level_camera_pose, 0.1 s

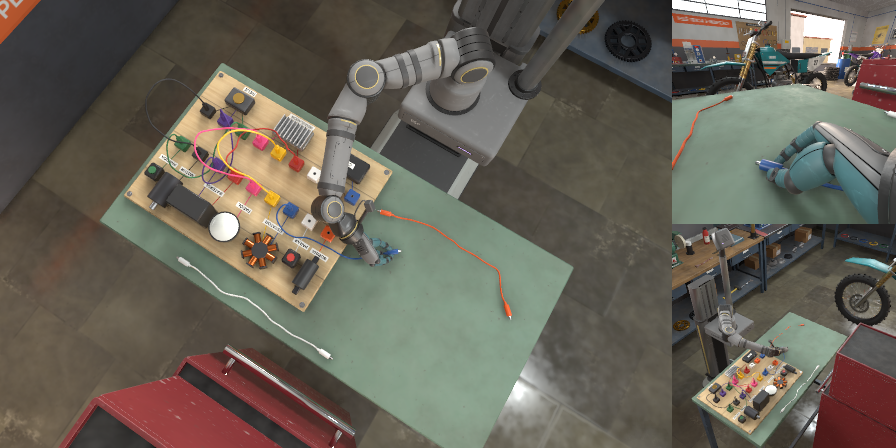R 141 1164 210, 70 71 11, 16 0 -99, 1, tips 15 29 104, 15 48 105, 5 37 57. Base. Camera 1159, 0 97 24, 100 0 0
R535791302570571511516500401001t500500500i500500500m500500500 B500500500

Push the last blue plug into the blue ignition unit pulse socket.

R535791302570571511516500401000t500519492i502481491m500500499
